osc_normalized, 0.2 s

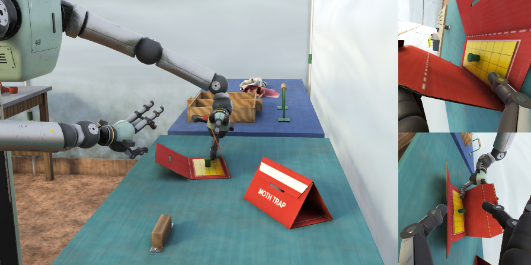R 429 4 930, 54 80 -25, 35 5 93, 60, tips 0 -40 145, 23 103 129, 0 38 147, -23 103 129. L 621 129 882, -4 -94 -35, -17 35 -92, 81, tips 0 50 145, 23 -102 130, 0 -49 146, -23 -103 129. Base. Camera 767 -1473 1319, -12 96 -24, 99 12 -2

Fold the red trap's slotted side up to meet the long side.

[0.016, 0.003, -0.096, 0.000, 0.000, 0.000, 0.03, 0.000, 0.000, 0.000, 0.000, 0.000, 0.000, 0.000, 0.000, 0.000, 0.000, 0.000, 0.000, 0.000, 0.000, 0.000, 0.000, 0.000, 0.000, -0.46, 0.000, 0.003, -0.007, 0.000, 0.000, 0.000, 0.000, 0.000, 0.000, 0.000, 0.000, 0.000, 0.000, 0.000, 0.000]
